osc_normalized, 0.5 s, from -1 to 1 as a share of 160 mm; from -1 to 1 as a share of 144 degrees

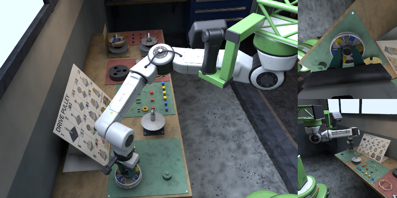R 553 490 53, 0 1 -100, 95 32 0, 32. Base. Camera 109 757 914, 54 -49 -68, -70 -72 -4

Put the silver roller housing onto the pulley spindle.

[0.052, -0.115, 0.407, 0.000, 0.000, 0.000, 0.52, 0.000, 0.000, 0.000]
